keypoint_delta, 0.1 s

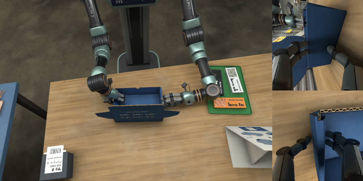R -149 893 371, 21 98 1, 98 -21 1, 32, tips 0 -24 145, 12 25 147, -12 25 147. L 103 863 351, -96 26 -11, 26 97 3, 44, tips 0 31 145, 12 -30 147, -12 -30 147. Base. Camera 922, -5 90 44, 100 5 0

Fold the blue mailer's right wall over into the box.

R502501499502498500491502500t500505500i500499500m500500500 L501506501498490500505519500i500515496m500512497 B500500500
